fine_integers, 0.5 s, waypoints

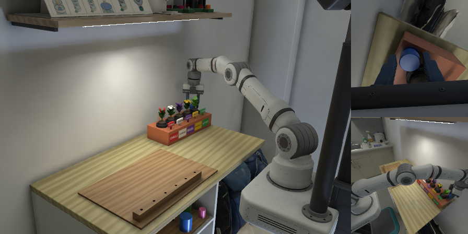R 719 -338 95, 0 0 -100, -89 -47 0, 43. Base. Camera -215 1119 665, 55 -76 -35, -80 -59 3
71859,-33837,9522,-26876,16237,20,4279,0,0,0

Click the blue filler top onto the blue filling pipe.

71702,-33723,12314,-26862,16232,8,4425,-3,2,0
